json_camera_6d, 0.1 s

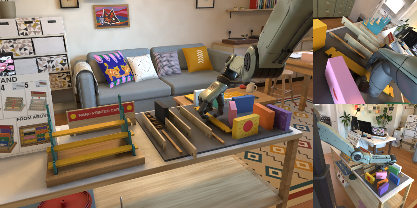R 242 64 1092, 3 94 35, -94 14 -31, 13, tips 22 33 129, 23 77 131, 8 53 78, -13 50 70. Base. Camera 469, -4 -94 -35
{"arm": {"position": [0.242, 0.064, 1.092], "rotation": [0.339, 0.320, -0.885, -0.940, 0.144, -0.309], "gripper": 0.013, "thumb": [0.022, 0.033, 0.129], "index": [0.023, 0.077, 0.131], "middle": [0.008, 0.053, 0.078], "ring": [-0.013, 0.050, 0.070]}, "base": [0.000, 0.000, 0.000]}

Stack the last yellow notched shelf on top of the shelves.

{"arm": {"position": [0.242, 0.045, 1.084], "rotation": [0.339, 0.318, -0.885, -0.940, 0.143, -0.309], "gripper": 0.000, "thumb": [0.023, 0.044, 0.125], "index": [0.025, 0.065, 0.126], "middle": [0.008, 0.054, 0.076], "ring": [-0.013, 0.051, 0.068]}, "base": [0.000, 0.000, 0.000]}
